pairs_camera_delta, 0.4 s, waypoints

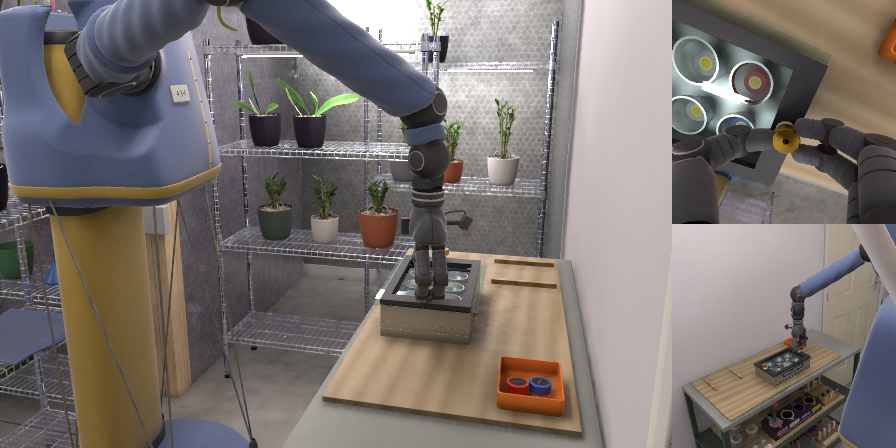R 173 135 1223, 1 97 25, 3 25 -97, 19, tips 0 -22 157, 15 20 158, -15 19 157. Base. Camera 551, -1 -97 -26

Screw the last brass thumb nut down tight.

position x=+0 y=+0 z=-2 rotation rx=+0.5 ry=+44.1 rz=+11.5 grip=-16 thumb thumb_x=+0 thumb_y=+9 thumb_z=-3 index index_x=+0 index_y=-7 index_z=-1 middle middle_x=+0 middle_y=-5 middle_z=+0
